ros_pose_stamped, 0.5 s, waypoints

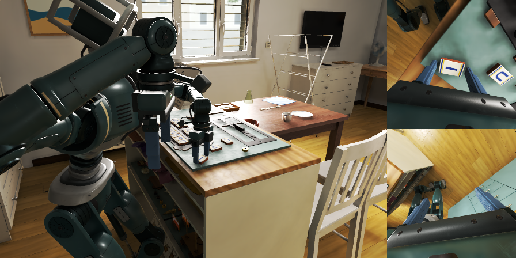R 301 -361 297, 0 0 -100, 0 -100 0, 110. L 359 137 31, 0 0 -100, 49 87 0, 68. Base. Camera 403 -843 522, -7 93 -36, 100 7 0
right_pose: {position: {x: 0.3011, y: -0.3611, z: 0.2971}, orientation: {x: -1.000, y: 0.001, z: 0.000, w: 0.000}}
right_gripper: {position: 0.1100}
left_pose: {position: {x: 0.3587, y: 0.1366, z: 0.0315}, orientation: {x: -0.253, y: -0.967, z: 0.000, w: 0.001}}
left_gripper: {position: 0.0682}
base: {forward: 0.0000, left: 0.0000, turn_left: 0.000}

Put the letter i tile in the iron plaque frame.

right_pose: {position: {x: 0.3013, y: -0.3611, z: 0.2970}, orientation: {x: -1.000, y: 0.001, z: 0.000, w: 0.000}}
left_pose: {position: {x: 0.3588, y: 0.1368, z: 0.0302}, orientation: {x: -0.253, y: -0.967, z: 0.004, w: 0.002}}
left_gripper: {position: 0.0502}
